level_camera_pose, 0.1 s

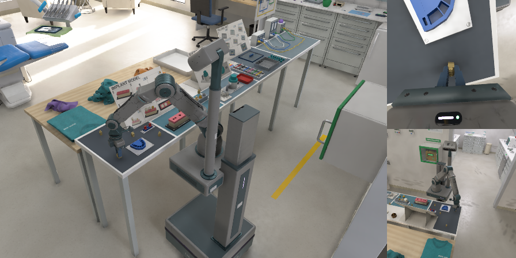R -393 1152 1289, 0 100 0, 59 0 -81, 14. Base. Camera 1179, 2 60 80, 100 -3 0
R402788572500600500559500419014 B500500500

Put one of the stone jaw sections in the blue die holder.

R402784572500600500559500419000
